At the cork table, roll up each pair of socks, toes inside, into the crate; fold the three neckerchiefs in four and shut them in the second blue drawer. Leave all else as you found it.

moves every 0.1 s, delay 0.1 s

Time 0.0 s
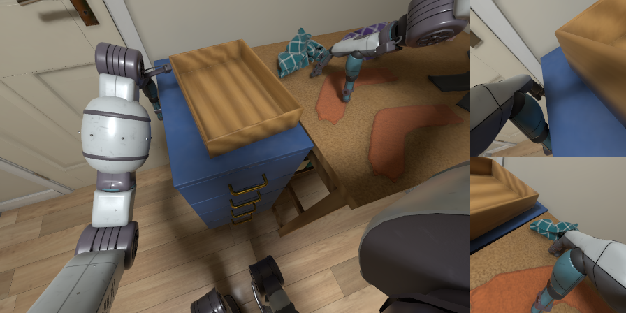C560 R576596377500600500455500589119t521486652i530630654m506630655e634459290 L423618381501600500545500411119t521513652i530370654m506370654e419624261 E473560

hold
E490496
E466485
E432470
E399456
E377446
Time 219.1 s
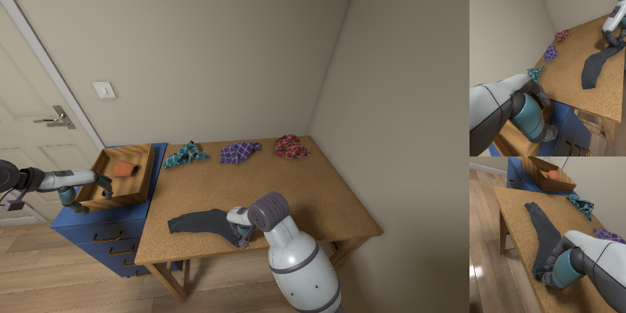C541 R503664328513598486435519573002t519544653i525567655m506565653e573660237 L379628342500600500443500418050t522477653i530407655m506407655e326559216 E494541

R489495513491500492500e497492549
R492498511493500494500i503478492m501493497e498492539
R494498509495500496500i500478491e493495524
Re494498510
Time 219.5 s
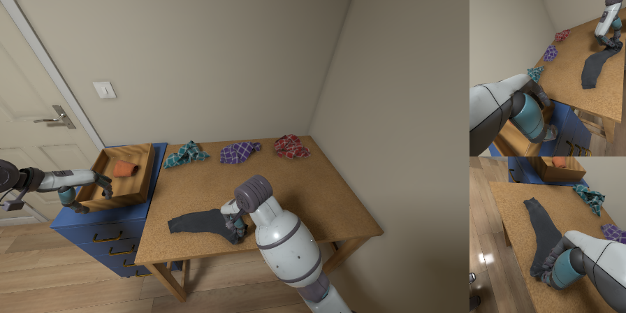C541 R499662332522594475437533570001t521544654i530567656m506564653e571658255 L379628342500600500443500418050t522477653i530407655m506407655e326558216 E494541

Ri500478491m500493497
Rt505529489
hold
hold
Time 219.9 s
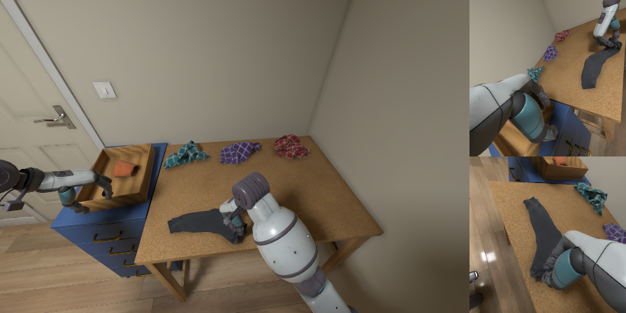C541 R499662333523594474438535570001t520544654i526567656m506564653e569657258 L379628342501600500443500418050t522477653i530407655m506407655e326559216 E494541

hold
hold
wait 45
R497501503498501499500e500497509
R494501506497501498500e501495517
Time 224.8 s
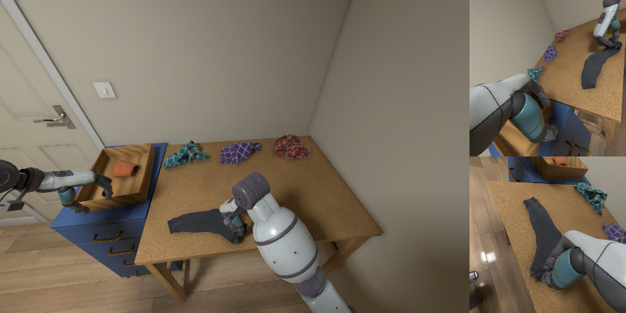C541 R499662333523594474438535570001t520544654i526567656m505564653e569657258 L379628342501600500443500418050t522477653i530407655m506407655e326558216 E494541

R492502510496500497500e500493523
R491504511496500496500e498492524
R491504511496500496500e497491524
R491505509496500496500e497492522
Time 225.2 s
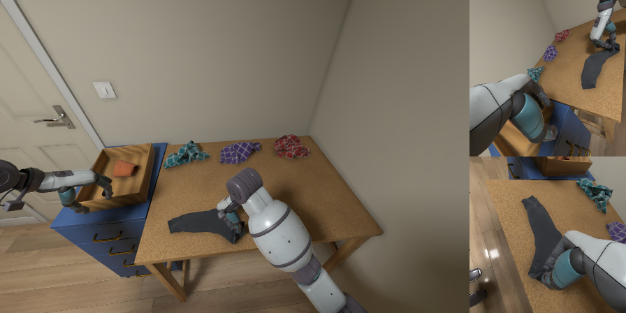C541 R496663336527591469440541569001t520544654i526567656m506564653e569655266 L379628342500600500443500418050t522477653i530407655m506407655e326559216 E494541

R492508508496500497500e499492520
R493510508496501497500e499493518
R495509507497500498500
R497507505498500498500
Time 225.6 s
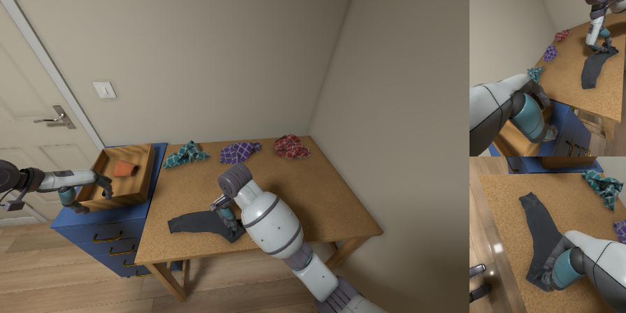C541 R493666339531588464442548566001t520544654i526567656m506564653e569651274 L379628342500600500443500418050t522477653i530407655m506407655e326559216 E494541

R498504502
hold
hold
hold
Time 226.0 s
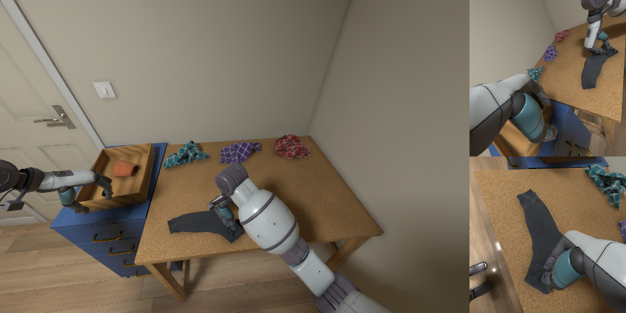C541 R492667340533586462443550565001t520544654i526566656m506564653e568651276 L379628342501600500443500418050t522477653i530407655m506407655e326558216 E494541

hold
hold
R500499500502500502500t504528489
R500498500505500505500t503521493i502485494m501497498
R500498500508500507500t502508497i503499498m500504500
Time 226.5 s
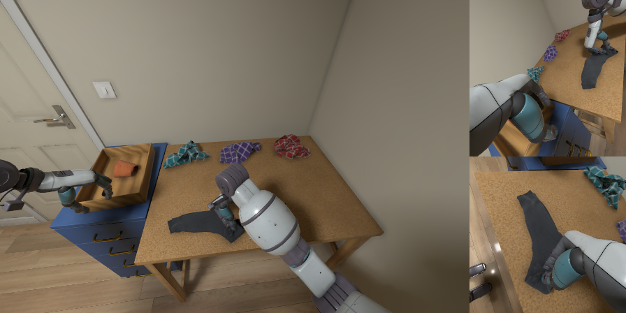C541 R492667340531588464442548566001t520544654i526566656m506564653e568651275 L379628342501600500443500418050t522477653i530407655m506407655e326558216 E494541

R500498500509500508500t502505499i503502499m500504501
R500498500509500508500t501500500i502507500m500507501
R499499500509500508500t501501500i501502499
R498500502509500508500t501497500i501504498m500508500
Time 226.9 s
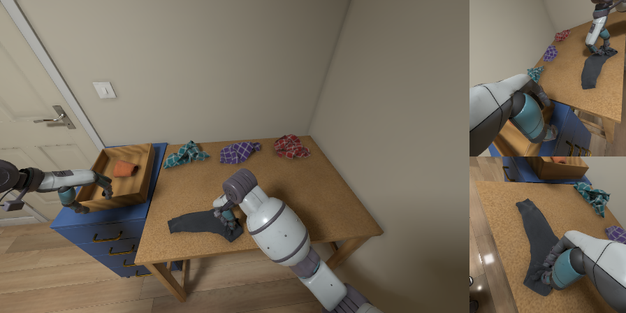C541 R491667341521594475438533571006t521544653i530573656m506570654e573653269 L379628342501600500443501418050t522477653i530407655m506407655e326558216 E494541

R498500503509500508500t500499500i501500498m500502500
R498500503510500509500t500496500i500504499m500503500
R498500503509500508500i499502500
R498500502509500508500t500495500i499505501m500505500
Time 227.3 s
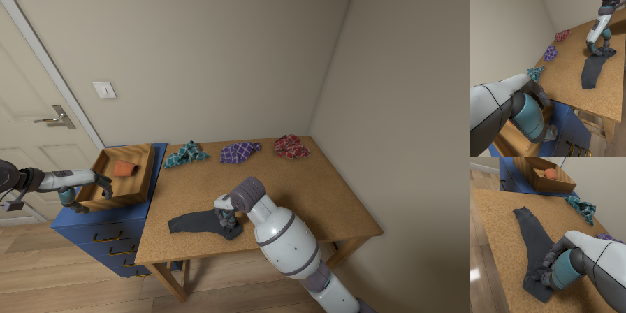C541 R490667343510599488435516574013t522542653i531575654m506575654e578654261 L379628342501600500443501418050t522477653i530407655m506407655e326558216 E494541

R498500502509500508500t500498500i500501501m500502500
R499501500509500508500t500496500i500504501m500504500
R501498499509500508500t500499500i500501500m500501500
R504494496508500507500t500495500i500504500m500504500
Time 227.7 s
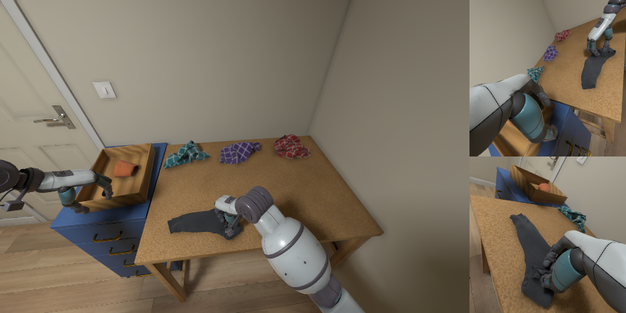C541 R489666344499600500434499575020t521538653i530579655m506578654e582656253 L379628342501600500443501418050t522477653i530407655m506407655e326558216 E494541

R507488492507500506500t500499500i500501500m500501500
R509482490507500506500t500496500i500503500m500504500
R511479488507500506500t500499500i500501500m500501500
R510481489505500505500t500496500i500504500m500504500
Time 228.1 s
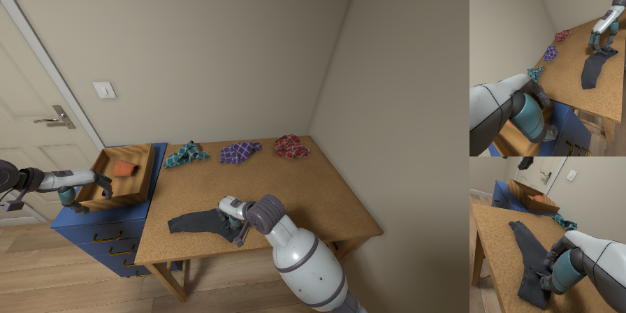C541 R492661341491599511435486574026t521535653i530581655m506582654e588656244 L379628342501600500443501418050t522477653i530407655m506407655e326558216 E494541

R507486491503500503500t500493500i500507500m500506500
R504493495502500502500t500490500i500510500m500510500
Rt500489500i500511500m500511500
R500500500t500489500i500511500m500511500
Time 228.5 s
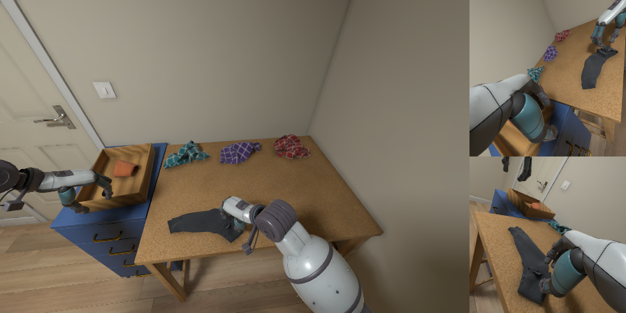C541 R494656338486598516435479574042t521527653i530590655m506589654e592655239 L379628342501600500443501418050t522477653i530407655m506407655e326558216 E494541

Rt500491500m500508500
hold
hold
hold
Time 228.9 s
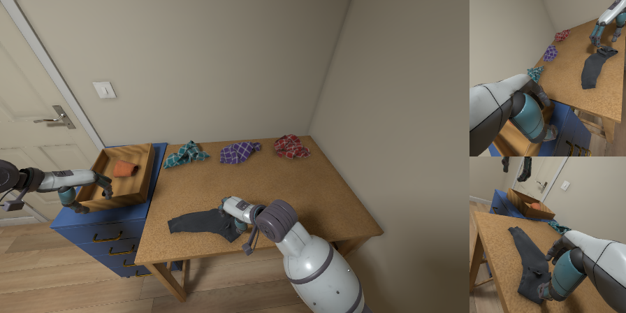C541 R494656338486598515435479573061t521517653i530599655m506599655e593655238 L379628342501600500443500418050t522477653i530407655m506407655e326558216 E494541

hold
R504501498502499501500t500501500
R509503495504499504500t500502500i500499500m500499500
R513506492506499506500
R514508491508499507500m500498500
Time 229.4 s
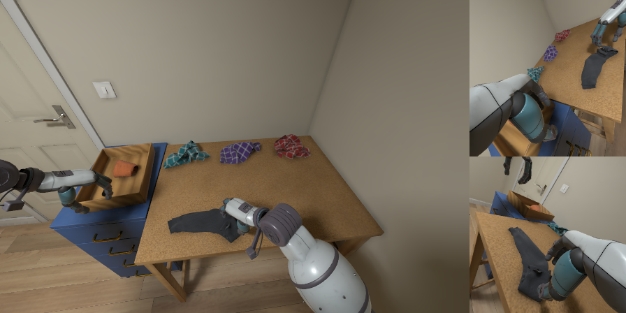C541 R496656337483597519436475572060t521518653i530598655m506599655e596654235 L379628342501600500443500418050t522477653i530407655m506407655e326558216 E494541

R510510493508499506500m500499500
R506513496506499505500
R502517498505499505500
R502521499504500504500
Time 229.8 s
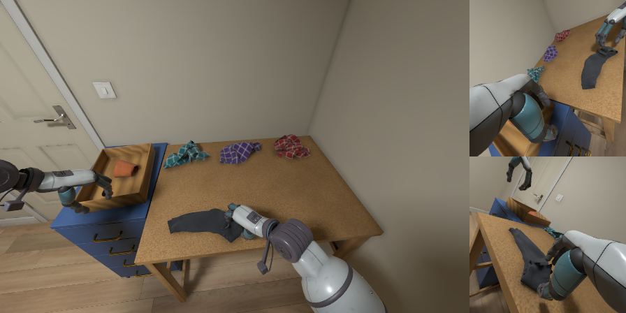C541 R499660335475593528437463568059t521518653i530598655m506598655e603651223 L379628342501600500443501418050t522477653i530407655m506407655e326558216 E494541

R502519498503500503500
R501514499502500502500
R500507500
hold
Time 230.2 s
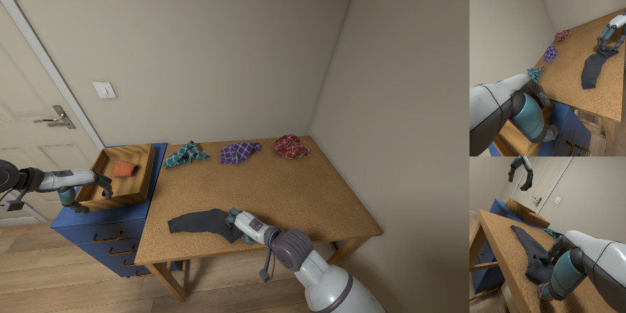C541 R499667335471590531439457566059t521519653i530598655m506598655e606649217 L379628342501600500443501418050t522477653i530407655m506407655e326558216 E494541

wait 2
Rt501499500
Rt500501500i500498500m500498500
R498504501i500499500m500499500
R497505502501500501500t501506500i500496500m500498500
R497506504t501514498i500491499m500496499
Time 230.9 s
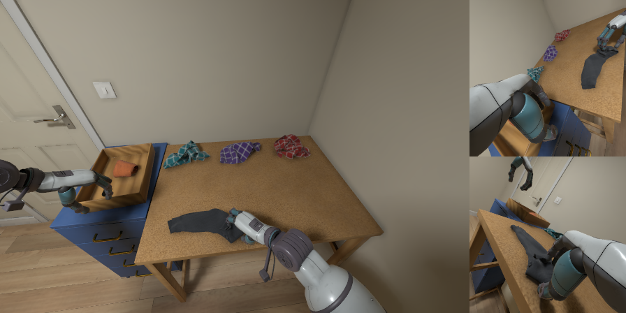C541 R499667335471591531438458567057t521519653i530597655m506596655e606649217 L379628342501600500443500418050t522477653i530407655m506407655e326559216 E494541

R496507505t502517498i500490499m500495499
R496507504t502521496i500486497m500491498
R497504503t502520495i500486497m500490498
R498502502501501500500t501517496i500488498m500490499
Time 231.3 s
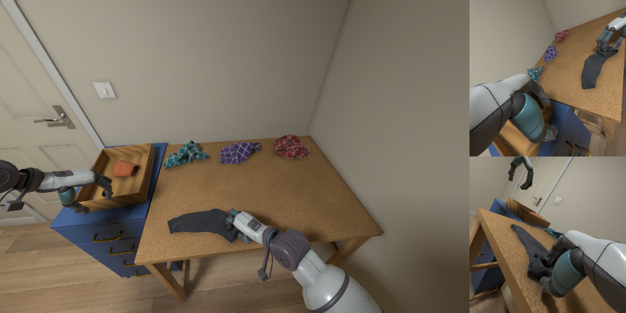C541 R498669336471590531439457566033t522536651i530586653m506591653e605650217 L379628342501600500443500418050t522477653i530407655m506407655e326558216 E494541

R498501502t500511497i500491498m500492499
R498502502t500507499i499493499m500493500
R498502503501500501500t500506499i499493499m500494500
R498502503t501507499i500493499m500495500
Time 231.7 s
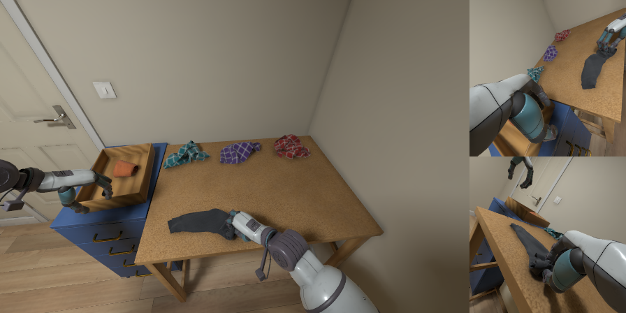C541 R497670337471590532439457566006t523551648i530574651m506580652e603651218 L379628342500600500443501418050t522477653i530407655m506407655e326558216 E494541

R498502502t501509498i500492498m500494499
R498501502t501510497i500490497m500494499
R498502502t501510497i500489497
R498502502t501511496i500488497m501495499
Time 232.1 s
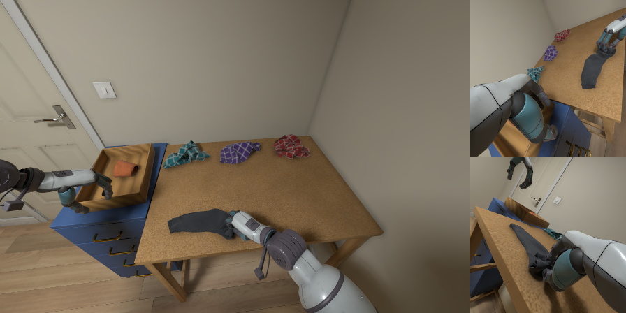C541 R497670338470590533439456566002t523552649i530574652m506575652e602651218 L379628342500600500443500418050t522477653i530407655m506407655e326558216 E494541

R498502503
Rt501512496i499488496m500495499
R499502501t501513496i499487496m500495499
hold
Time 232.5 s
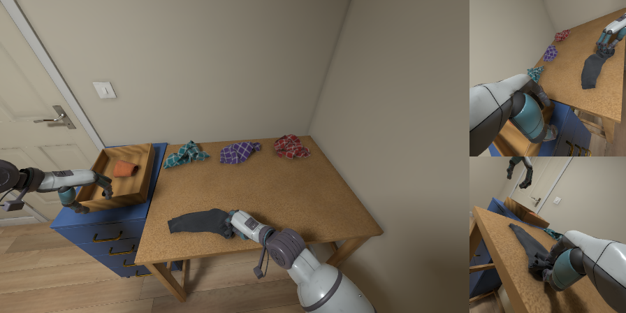C541 R496670339470590533440456566001t523552649i530573653m506573652e602651219 L379628342500600500443500418050t522477653i530407655m506407655e326558216 E494541

Rt501514495i500486495m500495498
Rt501515494i500485495m500494498
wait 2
Rt501516494
R499501501498500498500i499485494
R498498501496500496500
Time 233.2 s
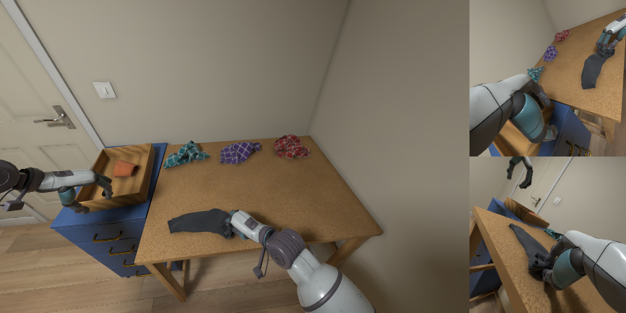C541 R496670339470590533439456566000t523552650i530573654m506571653e602651219 L379628342501600500443500418050t522477653i530407655m506407655e326558216 E494541

R497494502493499494500m501494498
R496491502491499492500
R495489503490499491500
R495488502490499491500t501517493i500484494
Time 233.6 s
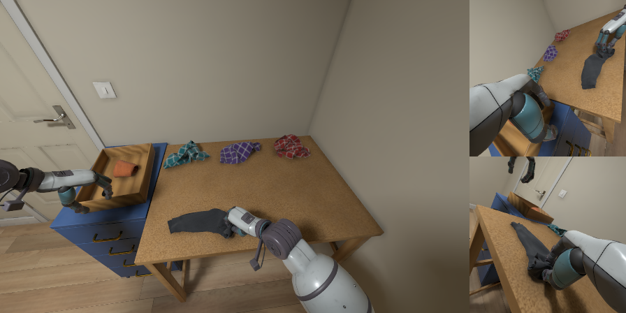C541 R495668339478595523435468569000t523551651i529572654m506570653e599653225 L379628342500600500443500418050t522477653i530407655m506407655e326558216 E494541

R495488502490498491500
R495489502490498490500e484502537
R494490503490497490500
R494491504491496490500
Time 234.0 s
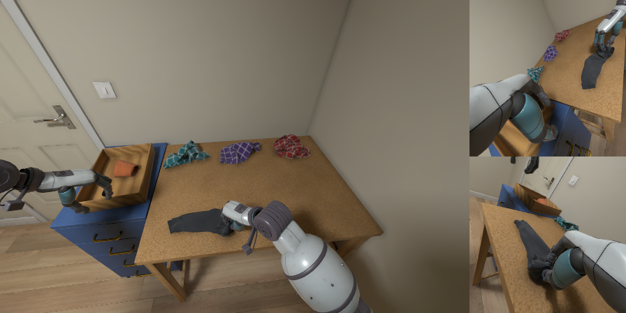C541 R494664339491599510431486571000t523551651i529572654m506570653e594654240 L379628343500600500443500418050t522477653i530407655m506407655e326559216 E494541

R494492505491495490500
R495492506491495490500
R494491507491495491500t501518493
R493492508491495491500
